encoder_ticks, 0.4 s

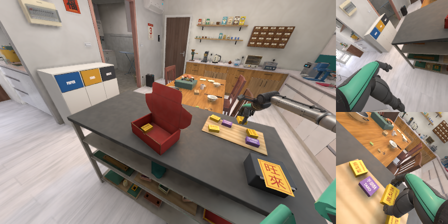R joints 100 90 -98 68 76 -51 26, 458 -718 79, -1 0 -100, 75 -66 0, 54, tips 15 12 124, 24 81 125, 7 82 125, -10 40 60, -21 40 55. L joints 30 61 7 126 62 -100 28, 448 334 208, 0 0 -100, -100 0 0, 96, tips 15 12 123, 23 -106 124, 6 -106 125, -10 -40 66, -22 -39 60. Torso joints 239. Base. Head -25 25. Camera 143 -39 462, 76 -38 -53, -42 -91 6
3189,3070,929,2827,2918,1469,2344,54,15,12,124,24,81,125,7,82,125,-10,40,60,-21,40,55,2391,2741,2133,3481,2755,915,2366,96,15,12,123,23,-106,124,6,-106,125,-10,-40,66,-22,-39,60,239,0,0,2048,1763,2333

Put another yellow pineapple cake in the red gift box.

3223,3126,1002,2988,2826,1333,2455,39,16,24,123,24,75,125,7,76,124,-10,41,57,-21,41,53,2389,2741,2135,3481,2755,915,2365,96,15,12,123,23,-106,124,6,-106,125,-10,-40,66,-21,-38,60,239,0,0,2048,1764,2333
